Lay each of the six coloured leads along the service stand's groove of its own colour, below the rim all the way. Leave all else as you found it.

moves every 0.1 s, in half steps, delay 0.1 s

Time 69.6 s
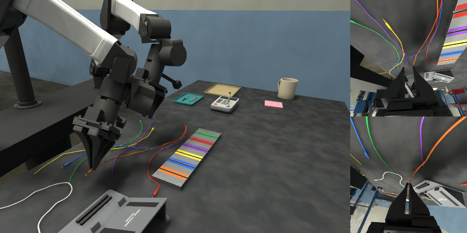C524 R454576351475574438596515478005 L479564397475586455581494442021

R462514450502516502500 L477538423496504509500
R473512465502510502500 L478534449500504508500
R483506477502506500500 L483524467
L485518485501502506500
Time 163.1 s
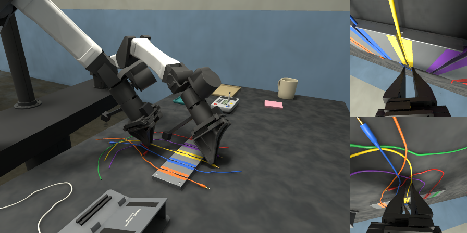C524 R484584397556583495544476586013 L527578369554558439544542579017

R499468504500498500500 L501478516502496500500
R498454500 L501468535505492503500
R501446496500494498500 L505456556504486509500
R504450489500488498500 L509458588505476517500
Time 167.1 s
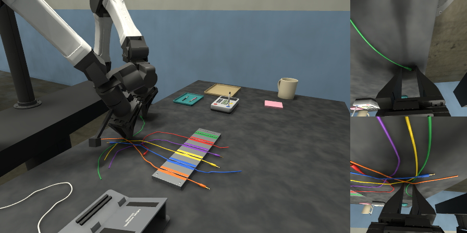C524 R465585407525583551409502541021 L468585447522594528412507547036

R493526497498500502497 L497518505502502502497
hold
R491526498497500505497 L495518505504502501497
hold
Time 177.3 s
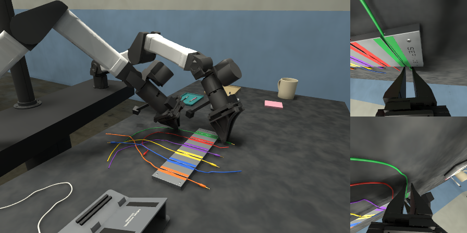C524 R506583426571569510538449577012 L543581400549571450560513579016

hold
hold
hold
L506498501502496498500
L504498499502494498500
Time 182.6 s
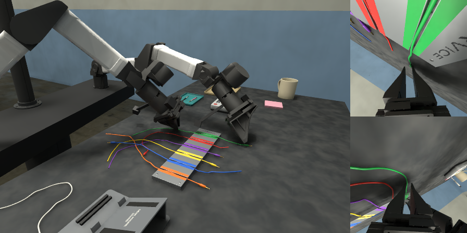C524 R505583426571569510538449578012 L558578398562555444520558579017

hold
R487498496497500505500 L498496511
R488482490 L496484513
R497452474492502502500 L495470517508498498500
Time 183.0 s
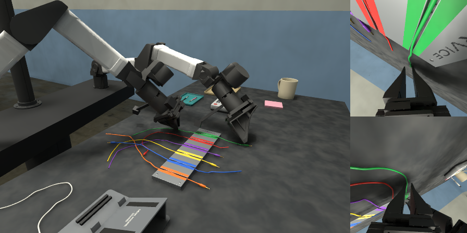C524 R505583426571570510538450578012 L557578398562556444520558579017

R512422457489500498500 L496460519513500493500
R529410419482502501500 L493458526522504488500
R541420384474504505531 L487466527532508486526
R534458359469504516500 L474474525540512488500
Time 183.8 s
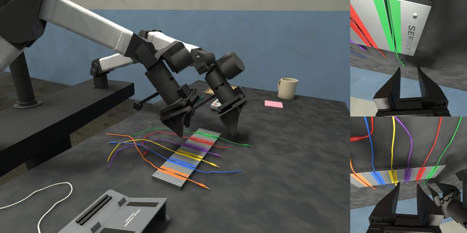C524 R510571390557581487545482587043 L548576406560571463531521593043

R470542388477498537500 L438484528540520506500
R476528417485500527500 L453478521529514502500
R484516448491500518500 L470478514518510500500
R494508471 L483478507
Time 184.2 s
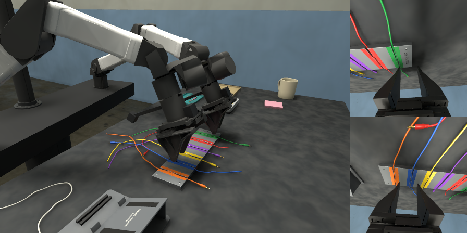C524 R505577370539589476545504589043 L537577411553581476542499591043

hold
R498508492
hold
hold
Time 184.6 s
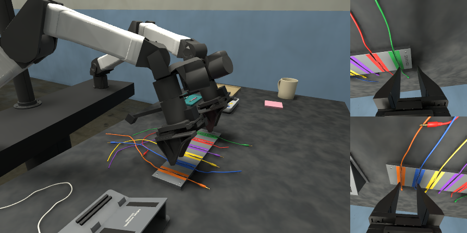C524 R504577366536590474545508589043 L534576413552583479545494589043

R498516498 L505486495498500492500
R498522498 L508490490496500489500
R495528495496500503500 L512492488493502485500
R493534495497498505500 L514490487491502485500
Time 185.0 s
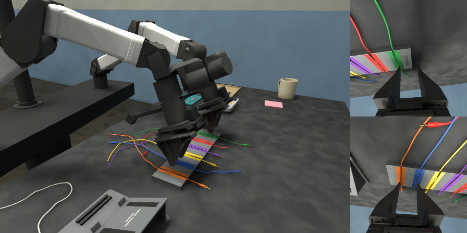C524 R504578366536590474545508589043 L534577412554582479544494589043

R491534494 L512488489493502487500
R493526497 L509488494
R497512496498500500500 L508490498497500493500
R498502492 L504490501
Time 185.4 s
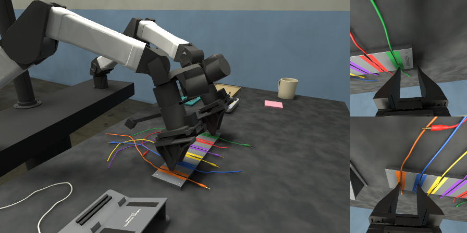C524 R504581366535590473545509589043 L536578411558578476545494589043

R498498490500500498500 L507486505
R498496490 L507488505500500498500
R498500488 L505496507
R498506488 L503502507500500500500
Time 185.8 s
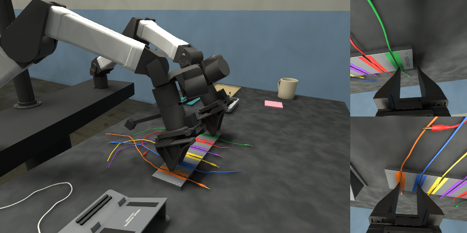C524 R504581365536590474545508589043 L536579411559577475545494589043

R498516492498502502500 L501516506502500502500
R499524496 L497526505
R502524498 L494528503
R504524497 L495530505503498504500
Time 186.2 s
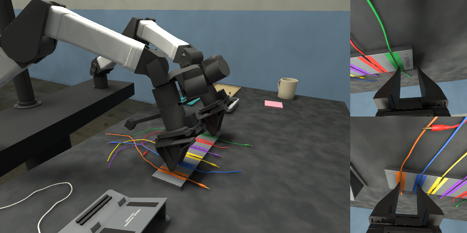C524 R504581365536590474545508589043 L536579411559577475545495589043

L491530508
L491530506
R502524498
hold
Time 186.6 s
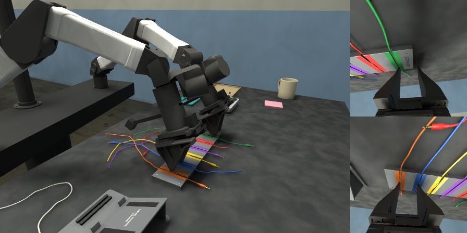C524 R504581366536590474545508589043 L537579410560576475545495589043

hold
R501516496 L496506503502500502500
R501512496 L500484498500500500500
L500472498500498500500
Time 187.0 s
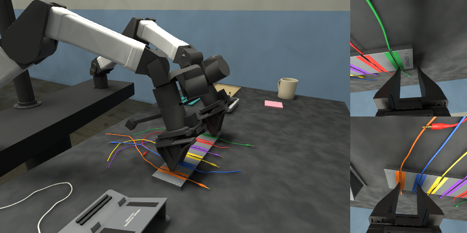C524 R504581366536590474545508589043 L537579410560576474545495589043

R500516498499502504500 L497464493
R502518500 L483476485500498502500
R502516502 L467496478503500507500
L456500472506500509500
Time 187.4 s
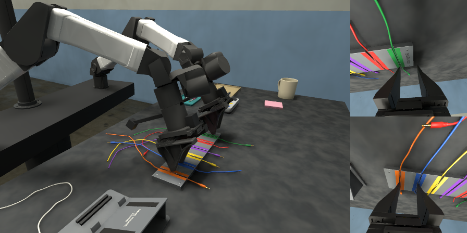C524 R505581366535590474545508589043 L535577410558578476544495590043

R500516498499500504500 L457494468506500509500
R498518498 L462500475
R495522497499500504500 L471512485505498507500
R491526498 L479518496505498507500
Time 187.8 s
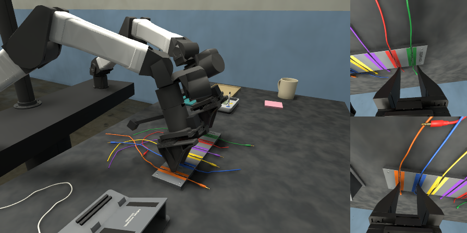C524 R505582366534590474545509589043 L527574404554581477545495589043

R487528496499500506500 L488516500
R487528496
hold
R487526496
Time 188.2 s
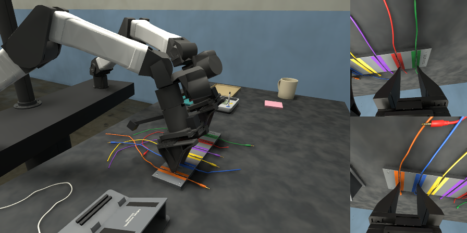C524 R505582366535590474545509589043 L525575403553582478545495589043

hold
hold
hold
hold
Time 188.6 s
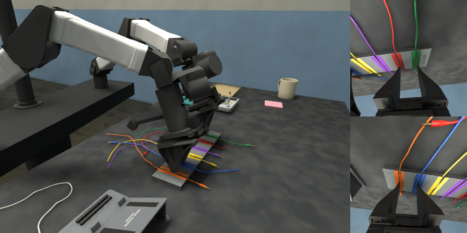C524 R505582366535590474545509589043 L525575403553582478545495589043

hold
R491512498501500504500 L498512500
R497498496500500502500 L498512498
R495492497 L498514498500500502500
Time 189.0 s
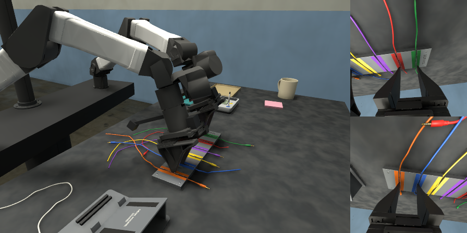C524 R505582366535590474545509589043 L525575403553582478545495589043

R493488497502500502500 L499514496
R494486499507500497500 L495522497
R494484499511502492500 L496528499
R490484502513502491500 L494530501503500504500
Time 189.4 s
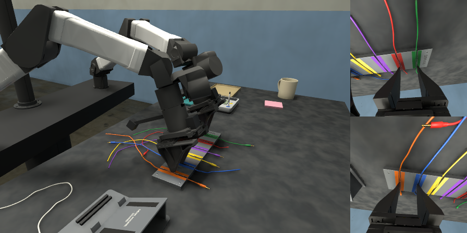C524 R505582366535590475545507589043 L525576403553582478545495589043

R490486502513502491500 L493530503
R492490502509500492500 L492528502
R494494501505500495500 L494530501
R496504501 L496524503
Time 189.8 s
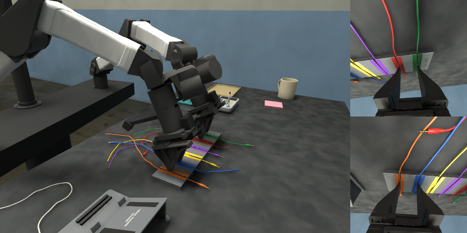C524 R503582366539590481545499589043 L525578403552583478545495589043

R498510500502502502500 L499518504
R501508504 L499514506500500502500
R505506507502500500500 L501508506500500500500
R505508505 L503504506
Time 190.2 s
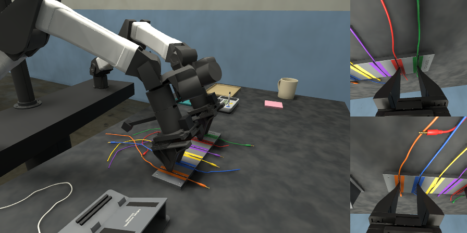C524 R503582367540590482545498589043 L525579404552583479545495589043

R505512505 L503508507
R499522504500500502500 L501518506500500502500
R492528502501500504500 L497526505502500502500
R492530500 L497528505
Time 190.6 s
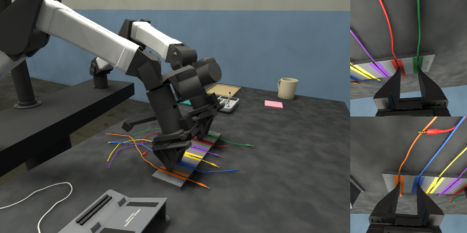C524 R503582367540590482545498589043 L525580404552582478545495589043

R490532500 L495530505
hold
hold
R490532500
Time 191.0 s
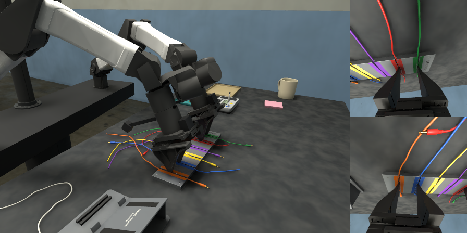C524 R503583367540590482545498589043 L525580403553582478545495589043

hold
hold
hold
hold
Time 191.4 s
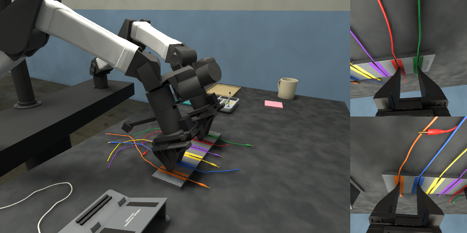C524 R503583367540590482545498589043 L525580403553582478545495589043

hold
hold
hold
hold
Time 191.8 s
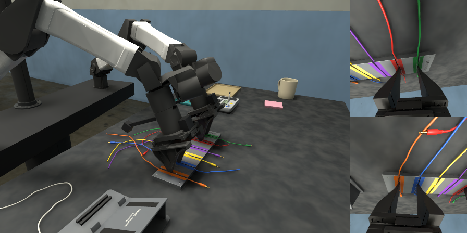C524 R503583367540590482545498589043 L525580403553582478545495589043

hold
hold
hold
hold
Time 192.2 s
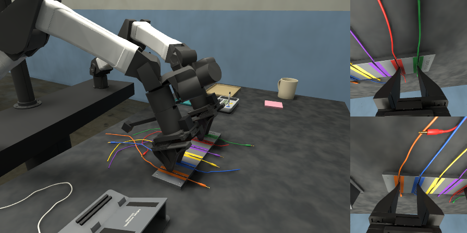C524 R503583367540590482545498589043 L525580403553582478545495589043

hold
R496508501500500502500 L499510504502500502500
R500486502502500500500 L500490502500500500500
R492478502 L492478502
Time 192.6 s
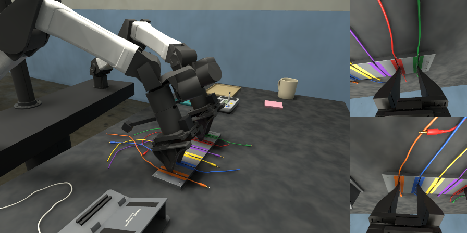C524 R503582367540590482545498589043 L525579403553582478545495589043

R483468507500500502500 L487462505
R475452509 L480448514
R468442512 L475436517
R472444512 L478438512497498496500
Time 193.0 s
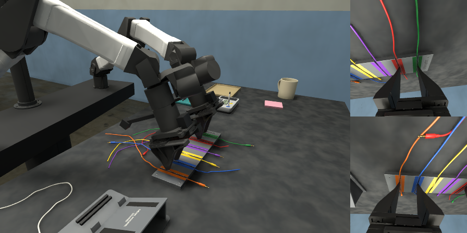C524 R502581368539590482545498589043 L523578404552583478545495589043

R480460510 L483454507
R487478505 L489474504
R488490502498500500500 L494488501
hold
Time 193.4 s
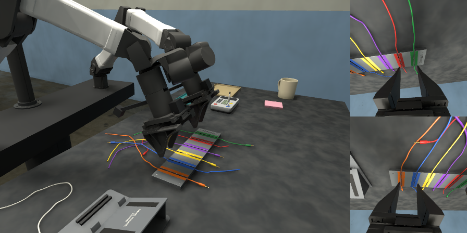C524 R498573370540590483545497589043 L520570406552582478545495589043

hold
hold
R507498507498500500500 L495484505495504497500
R517508513494500503500 L491478516493508493500
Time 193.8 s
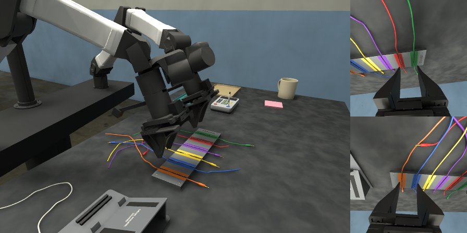C524 R496574370539591482545498589043 L520570407552582478545495589043

R535514524491500504500 L478470533490514492500
R545522532489500504500 L473462548489518488500
R541530533489502506500 L467456561487522484500
R528534529489502506500 L464456564487524484500
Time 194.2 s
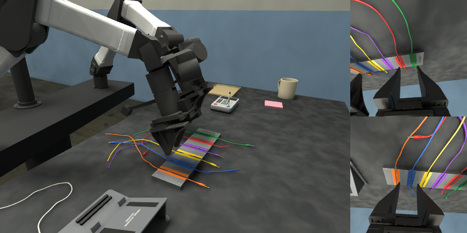C524 R501574372538590479545502589043 L516568411553580472550497586043

R516534521491500506500 L460458567487524484500
R507532513495500505500 L459462563487524486500
R501532506 L459466561489524486500
R498532502496502503500 L466472554491522487500
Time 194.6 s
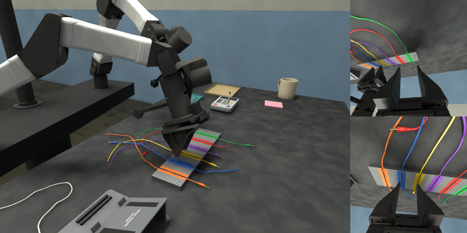C524 R507578377536590474545508589043 L510560423555572458563498578043

R500528502 L475478540492516491500
R501522504498500502500 L485484525495510493500
R503514506 L492488512
R501512506 L497492505497502496500
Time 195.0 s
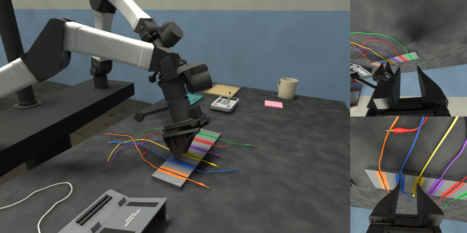C524 R508581378535590473545509589043 L503556433553566447572497569043

R499512506
R500512508500500500500
R501508506500500498500
R501506504
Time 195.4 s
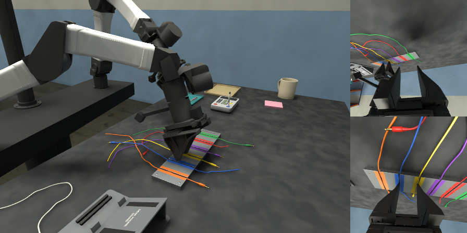C524 R508581378535590473545509589043 L503556434553566447572497569043

R500506502502500498500
R500506502
R498508502
hold
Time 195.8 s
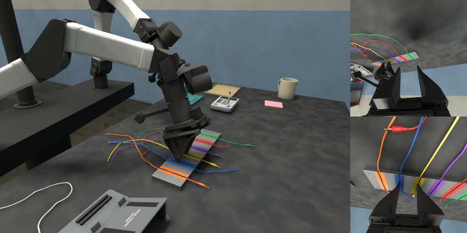C524 R508582378536589473545508589043 L503556434553566447572497569043

hold
hold
hold
hold
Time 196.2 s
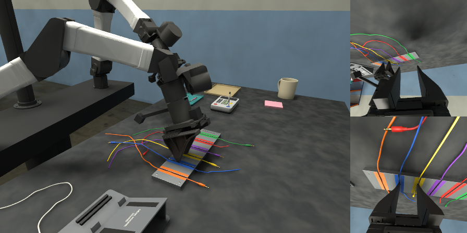C524 R508582378537589473545508589043 L503556434553566447572497569043

hold
hold
hold
hold
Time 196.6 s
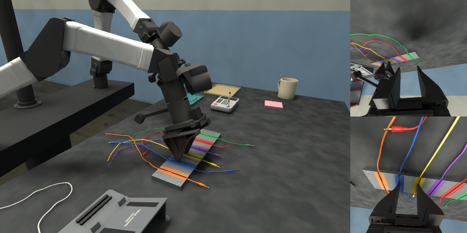C524 R508582378536589473545508589043 L503556434553566447572497569043

hold
R498500500
R498492500
R494472501500496500500
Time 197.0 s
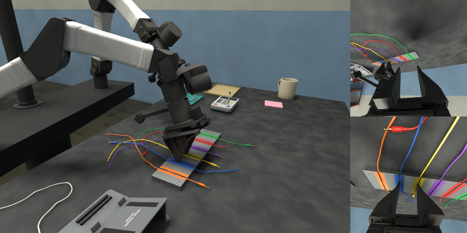C524 R508582377536589473546508589043 L503556434553566447572497569043

R487448498502494498500
R474416493502488489500
R461394489502480479500
R435390480501474471500
